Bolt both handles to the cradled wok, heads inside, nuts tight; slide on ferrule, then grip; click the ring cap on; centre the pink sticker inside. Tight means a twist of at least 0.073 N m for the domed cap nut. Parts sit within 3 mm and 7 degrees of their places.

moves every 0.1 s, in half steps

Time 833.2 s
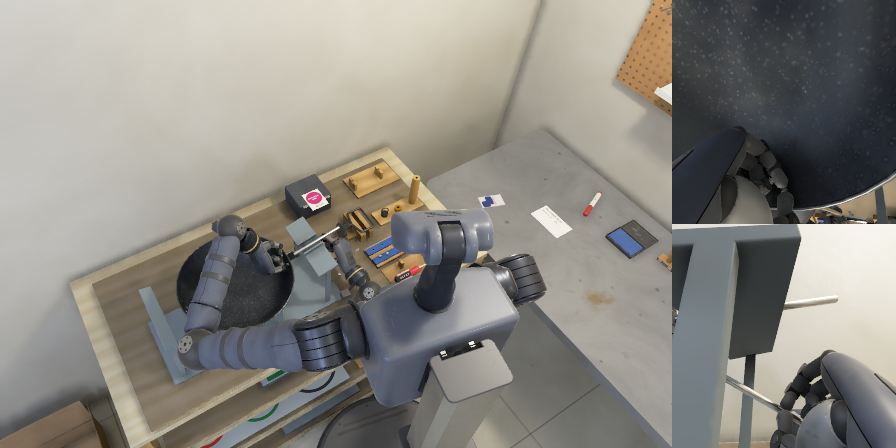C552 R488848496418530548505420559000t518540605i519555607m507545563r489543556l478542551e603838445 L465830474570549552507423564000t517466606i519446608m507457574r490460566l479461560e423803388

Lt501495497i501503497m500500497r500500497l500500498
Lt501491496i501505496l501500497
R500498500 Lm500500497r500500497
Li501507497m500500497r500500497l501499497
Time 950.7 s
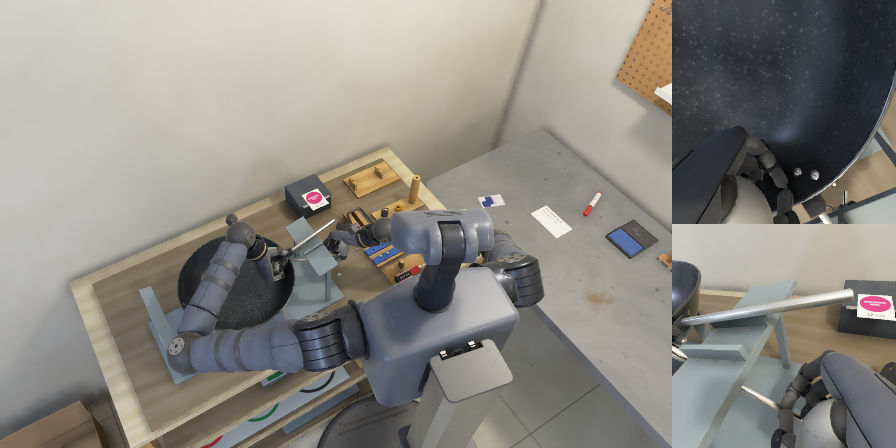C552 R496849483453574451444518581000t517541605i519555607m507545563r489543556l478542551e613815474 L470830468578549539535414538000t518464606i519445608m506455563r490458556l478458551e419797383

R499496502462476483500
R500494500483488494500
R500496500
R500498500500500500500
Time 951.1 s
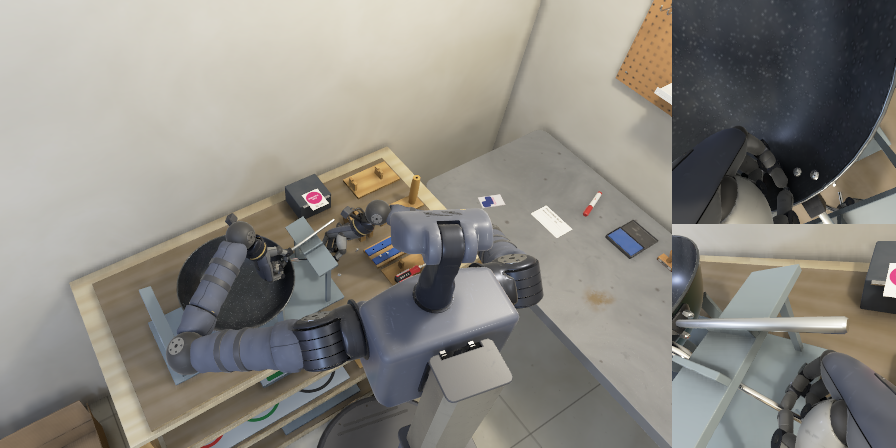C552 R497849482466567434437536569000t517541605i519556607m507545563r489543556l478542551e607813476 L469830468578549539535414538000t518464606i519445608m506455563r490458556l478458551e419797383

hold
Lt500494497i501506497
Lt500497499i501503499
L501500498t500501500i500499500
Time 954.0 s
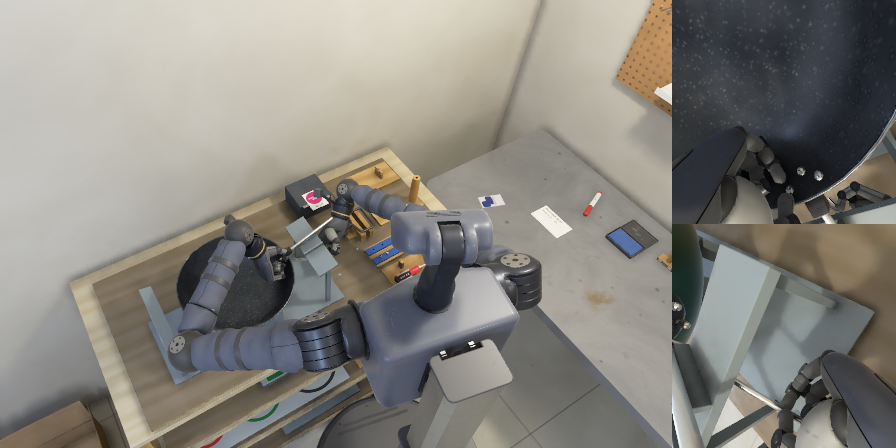C552 R498847481509522403440579512000t517541605i519556607m507545563r489543556l478542551e570802477 L469830468578549539527417548004t518467606i518440607m506456571r490459561l478459555e420797385

R502500501521514512500 L500498500464480482500m500500502r500500502l500500502
R504498500530518516500 L502498501470484484500r500500502
R504496500534520517500 L504498500473484488500m500500502r500500502
R503498499536522518500 L503498499476486489500r500500502l501500501
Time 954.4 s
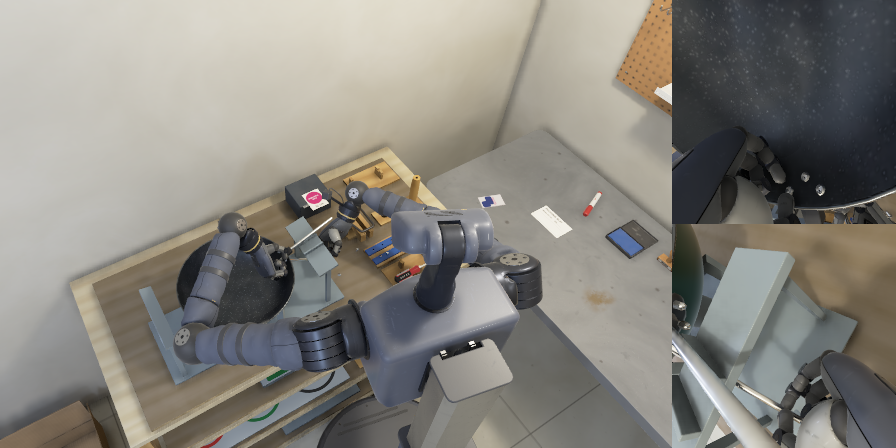C552 R498848482494541409436568535000t517541605i519556607m507545563r489543556l478542551e587807479 L470829468579549538510429570004t518467606i518440608m506457573r490459564l478459557e421799390

R501498498544528524500 L500498500486492492500
R501498498557536530500 Ll500501501
R503496497559536531500e596512486 Lr500501501l500501501
R503494493554532531500
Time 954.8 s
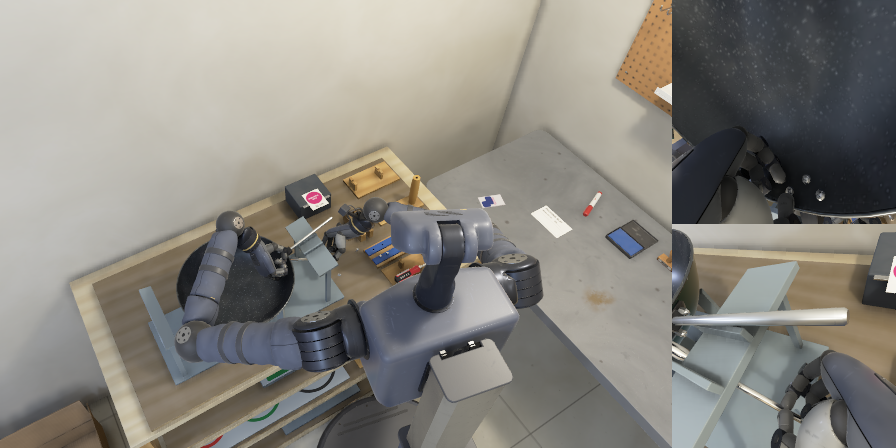C552 R497849483465568436439535571000t517541605i519556607m507545563r489543556l478542551e608812477 L470829468579548538504434575004t518467606i518440608m506456574r490459565l478460558e422799392

R501496494551530527500 Lr500501501
R499498493549530527500 L498502499l501501501
R498496495549530527500e519590403
R500498496551530527500
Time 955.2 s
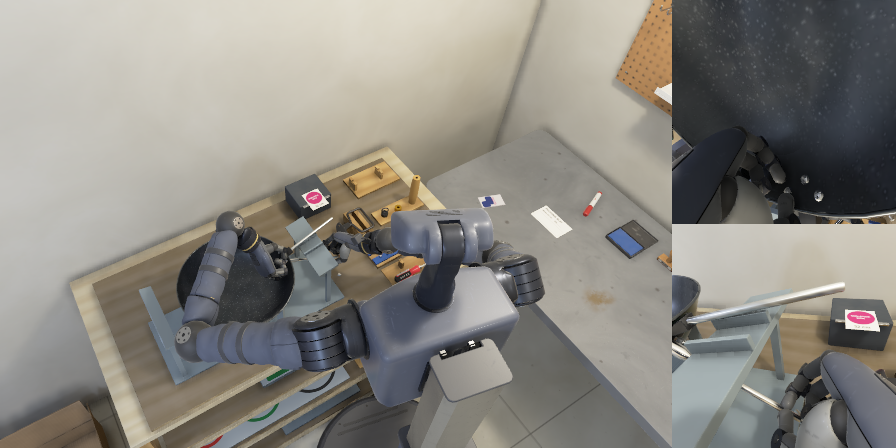C552 R496849483440576474454493588000t517541605i519556607m507545563r489543556l478542551e616824464 L469829468579548538504434575004t518467606i518440608m506456574r490460566l479461559e422799391

R501500498548530526500
R500500500544528524500 L502500501
R500502500543526522500
R501504498541524521500 L504502502
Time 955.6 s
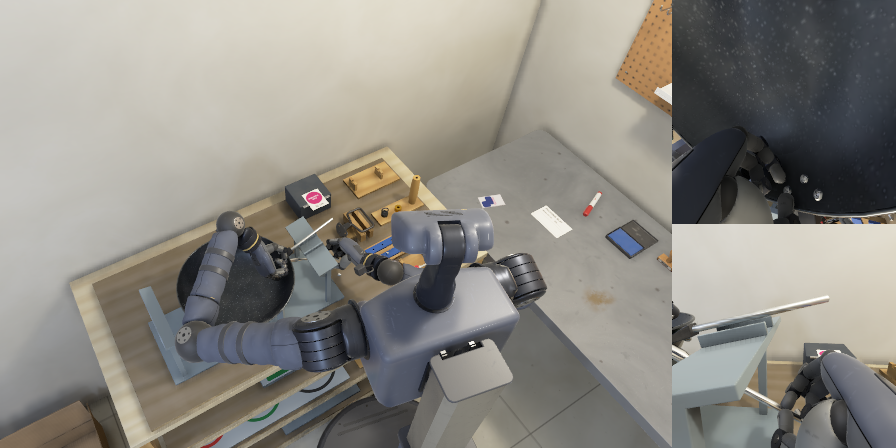C552 R496848484426566513476456587000t517541605i519556607m507545563r489543556l478542551e615840438 L470829468579548538504433575004t518467606i518440607m506456574r490460566l479461560e422799392

R501504498527516514500
R501504498t504522486
Lt500500501
hold
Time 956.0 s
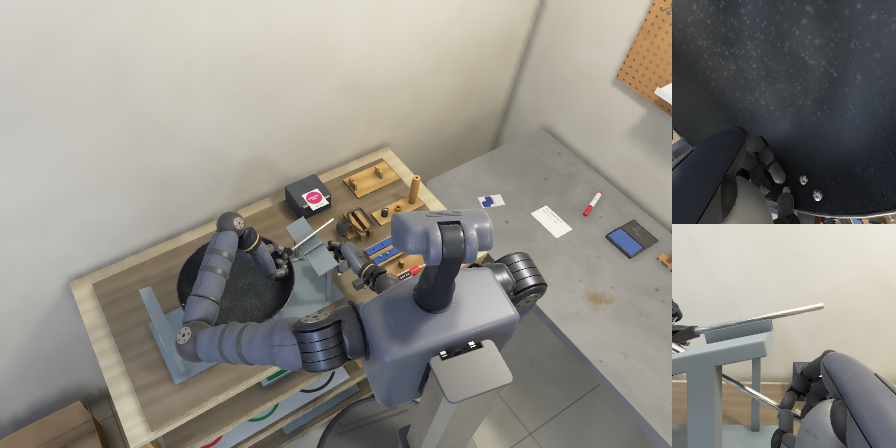C552 R495848484423559525485445582000t517541605i519555607m507545563r489543556l478542551e611844424 L470830468579548538504433574003t517466606i518440607m506456574r490460566l479461560e422799392

Li499499501
Lt500501501
R502500501500500500500
L502500501500498500500
L502500501501498498500
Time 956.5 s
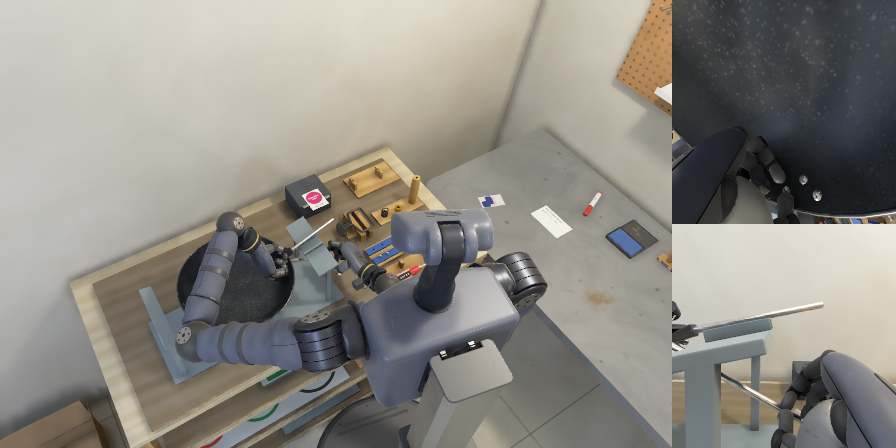C552 R496848485424559526485445583000t517541605i519555607m507545563r489543556l478542551e611844424 L470829468579548539504433574003t517466606i518439608m506456574r490460566l479461560e422799391

hold
hold
L504502502499500502500
L504500502499502502500
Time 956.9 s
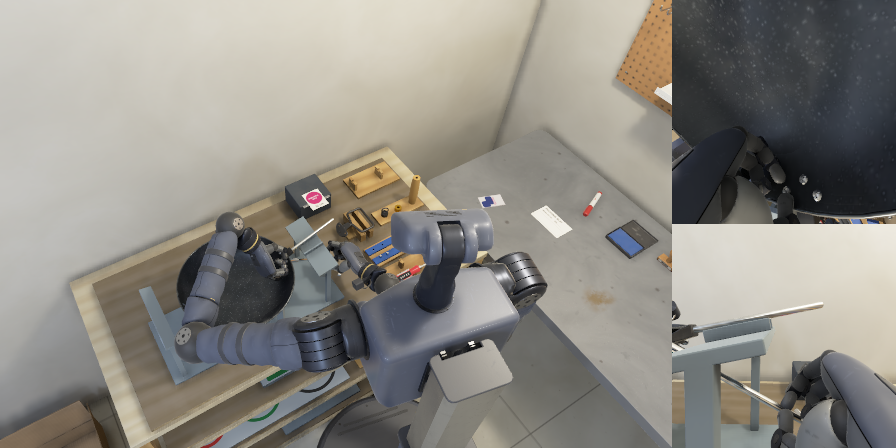C552 R496848485424559526485445583000t517541605i519555607m507545563r489543556l478542551e611844424 L470829468579548539504433574003t517466606i518439608m506456574r490460566l479461560e422799391

L504500502499502502500t501501500
hold
hold
Lt500496500i501505500
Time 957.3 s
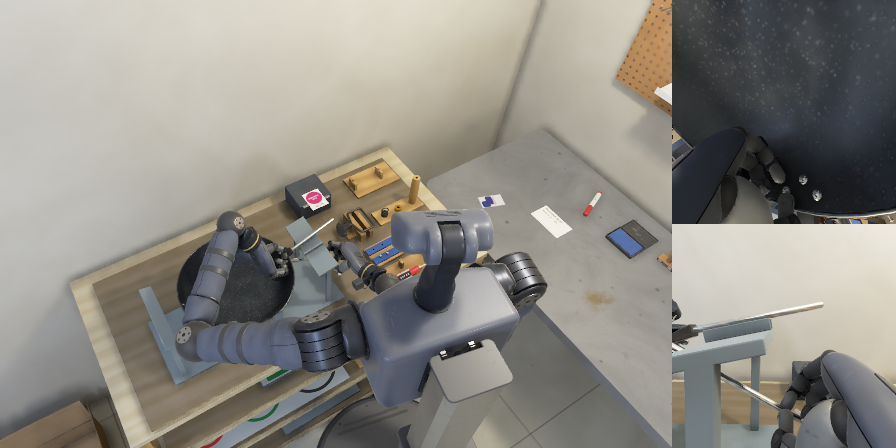C552 R496848485424559526485445583000t517541605i519555607m507545563r489543556l478542551e611844424 L470829468579549538505434575004t518467606i518439608m506456574r490460566l479461560e422799392

hold
L504502502
Lt500503500i500505500
Lt500503500i499500500
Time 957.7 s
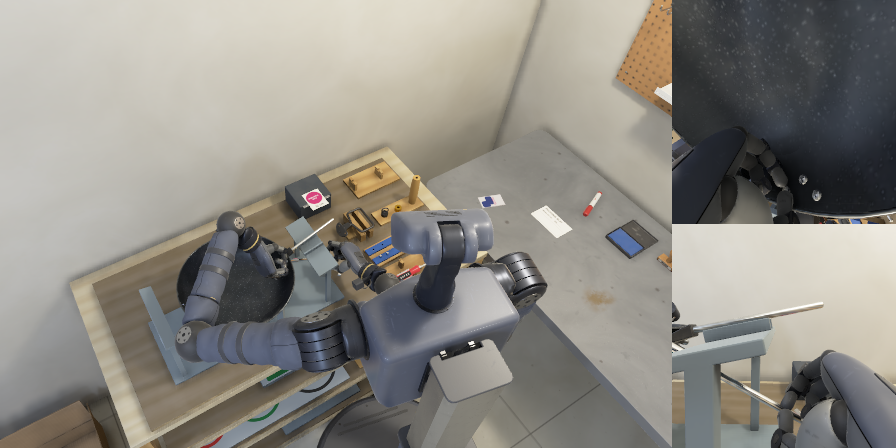C552 R496848485424559526485445582000t517541605i519555607m507545563r489543556l478542551e611844424 L470830468579549538505434575000t517465606i519445608m506456574r490460566l479461560e422799392

Lt500500499i500501499m500500499r500500499l500500499
Lt501496498i501503498m500500497r500500497l500500497
Ll501500497
Lt500497499m500500497r500500497
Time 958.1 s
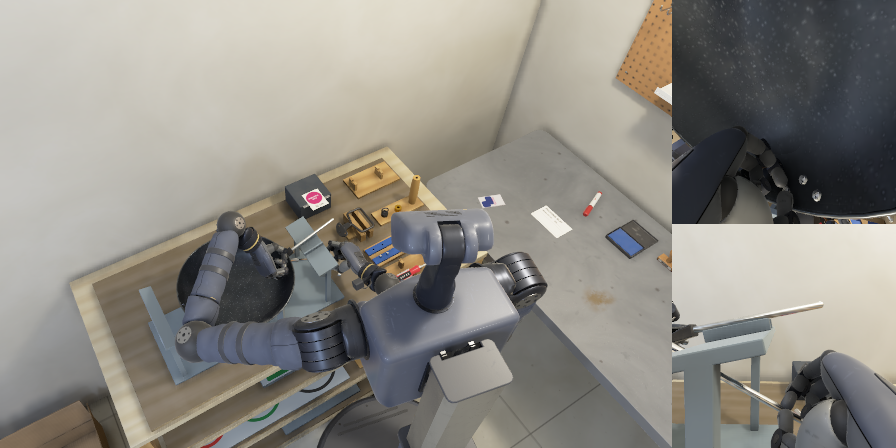C552 R496848485424559526485445583000t517541605i519555607m507545563r489543556l478542551e611844424 L470830468579549538505434575000t518465605i519445607m506456571r490460563l479461557e422799392

Lm500500497r500500497l501499498
Lm500500497r500500497l500500498
Lm500500497l500500498
hold
Li500502500m500500498r500499498l500499499
hold
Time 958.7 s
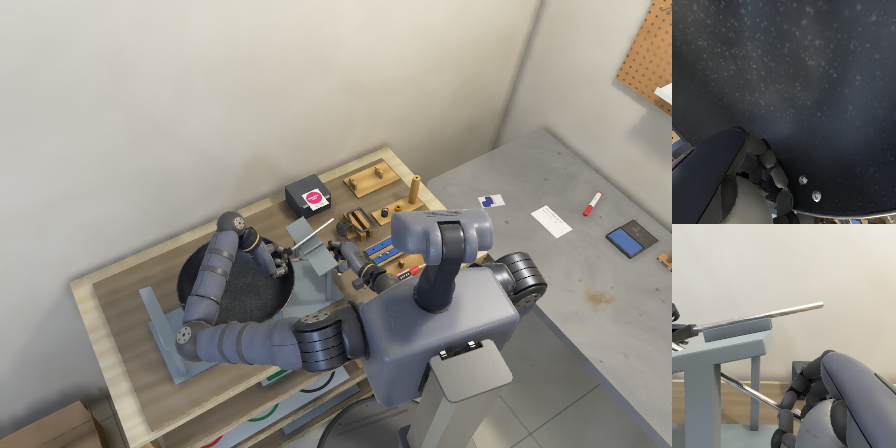C552 R496848485424559526485445583000t517541605i519555607m507545563r489543556l478542551e611844424 L470830468579549538505434575000t518465606i519446606m506456567r490460560l479460554e422799392

L502500501518510508500
L502502501550530525500r499499500
L502502501575544538500m500500501
L502502501581548543500
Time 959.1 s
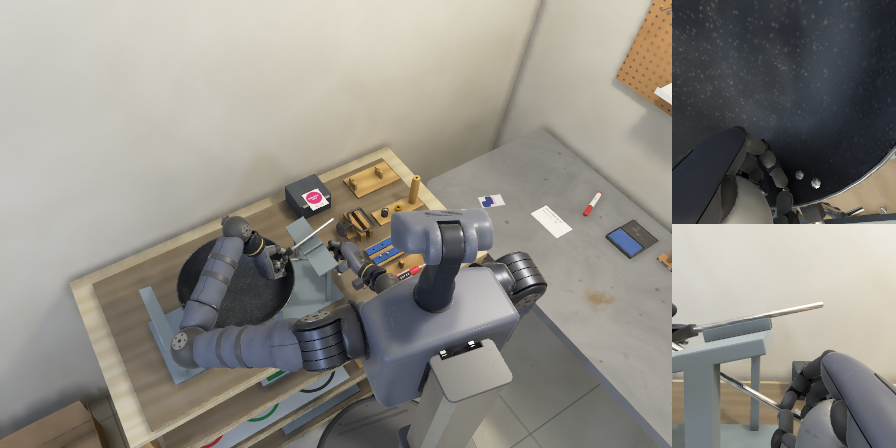C552 R495848485424559526485445583000t517541605i519555607m507545563r489543556l478542551e611844424 L469830469578549539528416547000t518465606i519445607m507456566r490459559l479460554e420797385

L503500499564540533500
L504500500532520517500t501495498i501504499m500500499
L504500502t501494497i501505498r500499499l500499499
Lm500499498
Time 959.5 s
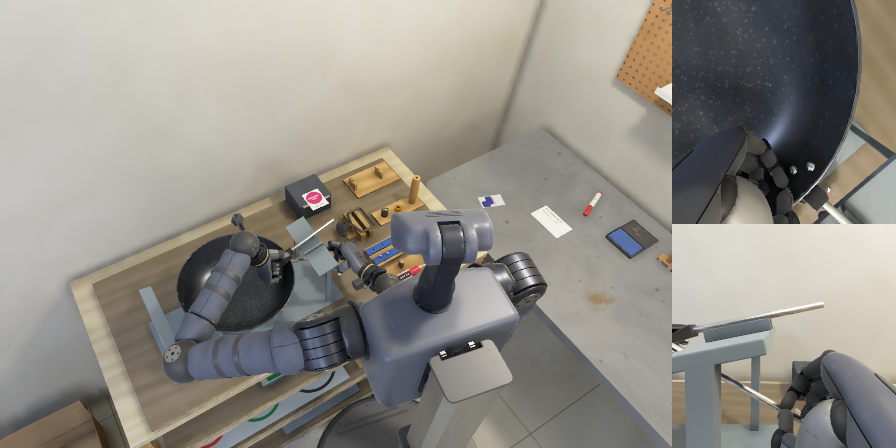C552 R495848485424559526485445582000t517541605i519555607m507545563r489543556l478542551e611844424 L469830468577549540547413515000t518465606i520445607m507456566r490459559l478459553e418795378

L504500502500500500500m500499498r500499498l500499499
Lt501493497i501506497r500499498l500500499
Lm500500498l500500499
R500500500498498499500
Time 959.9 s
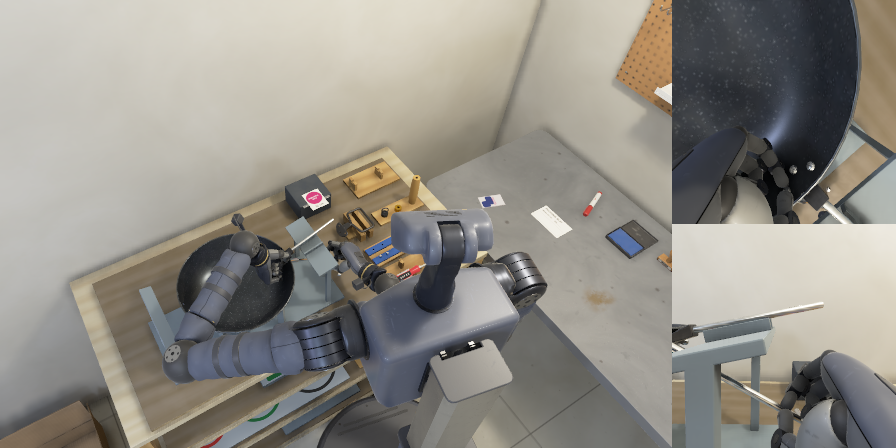C552 R496848485424559526485445582000t517541605i519555607m507545563r489543556l478542551e611844424 L469830468577549540547413515000t518465606i520445607m507455564r490458557l478459552e418795378

R499498502484490493500e523480572
R501496503467480485500
R503500503457474478500
R501502503452470474500 Lt500494497i499503500r500499499l500499499
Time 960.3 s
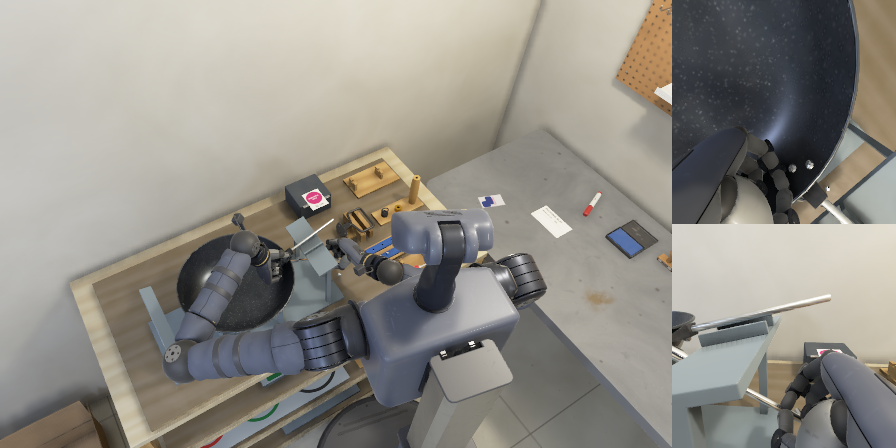C552 R495849484428569504471465589000t517541605i519555607m507545563r489543556l478542551e616836445 L470830468577549540547413515000t518463605i521450604m507455563r490458557l478459552e418795378

R501500503451468473500
R501500503448468474500 Li500502500
R503500503448468474500 Lt500493497i500503500
R502498505447468472500e469426578
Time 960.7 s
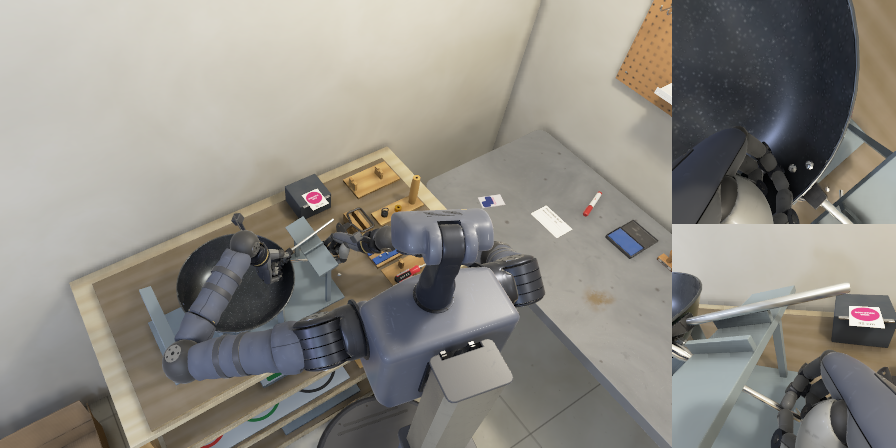C552 R496849482447575461447507585000t517541605i519556607m507545563r489543556l478542551e615819469 L469830468577549540548413515000t518463606i520451605m507455563r490457556l478458551e418795378

R502498505447468472500
R499496502462476483500
R499496502483488494500
Lt501492496i501503499
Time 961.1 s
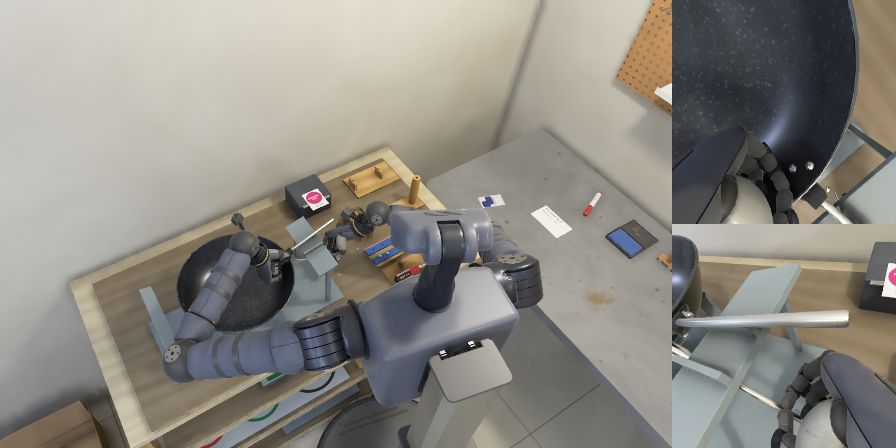C552 R497849482466567434438536569000t517541605i519556607m507545563r489543556l478542551e608811477 L469830468577549540547413515000t518463606i520451605m507455563r490457556l478458551e418795378

hold
hold
hold
R497498501
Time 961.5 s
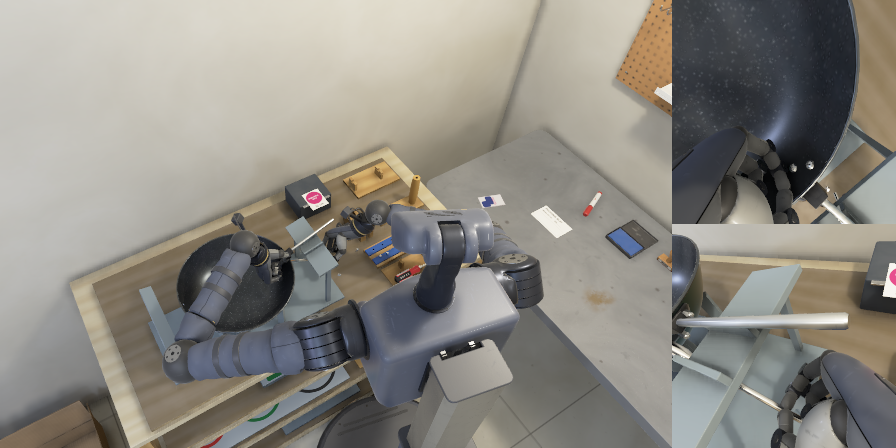C552 R497849482466567434437536569000t517541605i519556607m507545563r489543556l478542551e608811477 L469830468577549540548413515000t518462606i521451605m507455563r490457556l478458551e418795378

R497496501
R498496499
hold
hold
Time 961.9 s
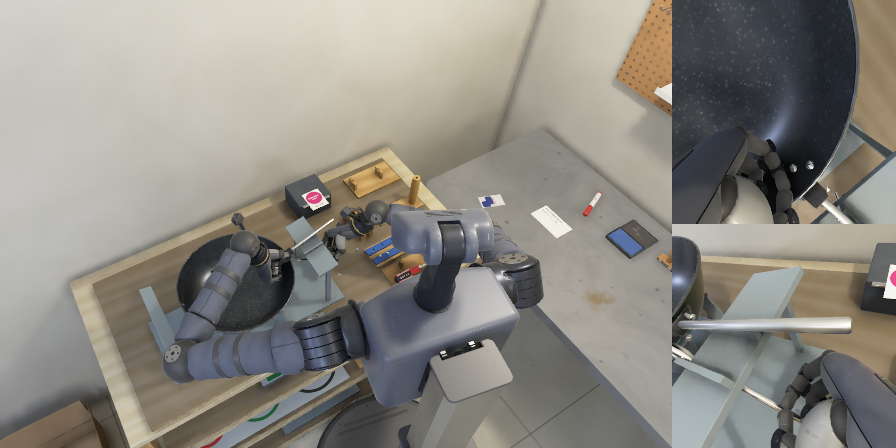C552 R496848482466567434437536569000t517541605i519556607m507545563r489543556l478542551e607811477 L469830468577549540548413515000t518462606i521451605m507455563r490457556l478458551e418795378

L502502501
L500502500t500494497i499502500m500500501r500501501l501501501
Lt500499499i499497501m500501506r500500503l501502504
Lt500503500i499490502m500499508r500502508l501503507
